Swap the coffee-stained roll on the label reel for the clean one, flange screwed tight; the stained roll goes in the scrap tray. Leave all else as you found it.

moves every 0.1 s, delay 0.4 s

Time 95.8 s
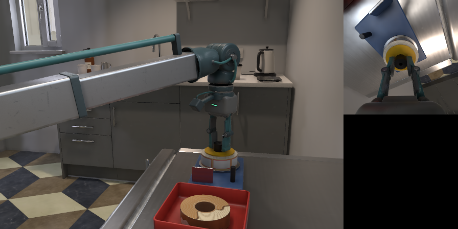C513 R532569449500600500437500577029e511516435

R500500500500571500500
R500500500500571500500
R500500500500570500500
R500500500500570500500
R500500500500570500500
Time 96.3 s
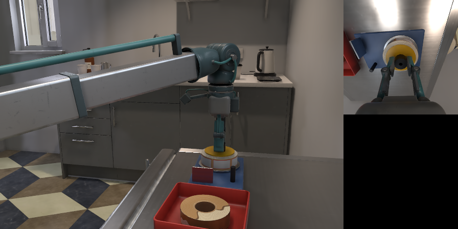C513 R532570449500600500535500594029e511517436

R500500500500571500500
R500500500500571500500
R500500500500570500500
R500500500500566500500
R500500500500547500500
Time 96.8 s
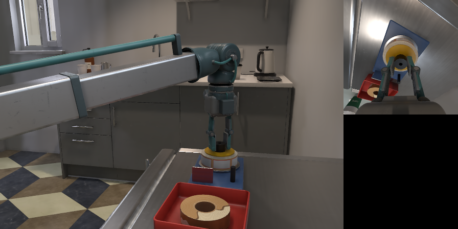C513 R532570449500600500599500517029e511517436

R500500500500525500500
hold
hold
hold
R500500500500500500513
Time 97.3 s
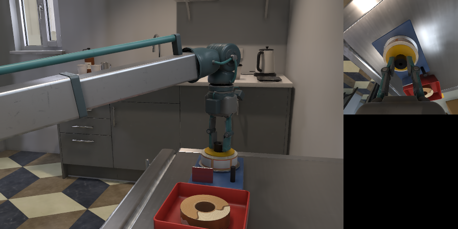C513 R532570449500600500574500433029e511517436

hold
hold
hold
hold
hold
R500500500500496500500
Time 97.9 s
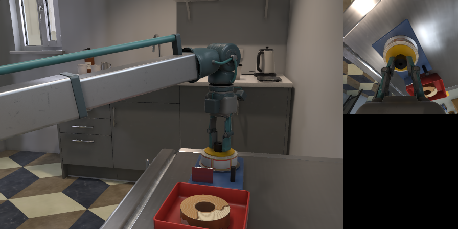C513 R532570449500600500572500430032e511517436

R500500500500477500500
R500500500500455500500
R500500500500439500500
R500500500500432500500
R500500500500430500500
R500500500500430500500
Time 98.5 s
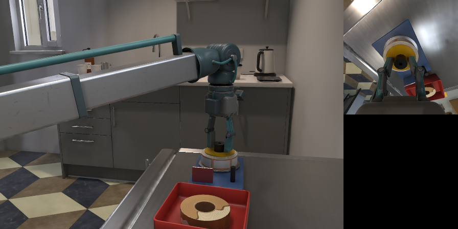C513 R532570449500600500577500436042e511517436

R500500500500430500500
R500500500500430500500
R500500500500429500500
R500500500500429500500
R500500500500430500500
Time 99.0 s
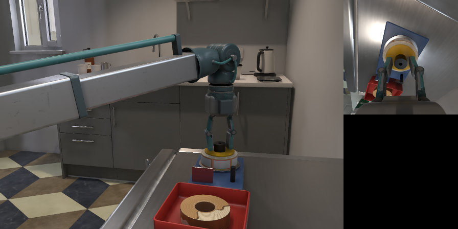C513 R532570449500600500596500527042e511517436

R500500500500430500500
R500500500500430500500
R500500500500429500500
R500500500500429500500
R500500500500430500500
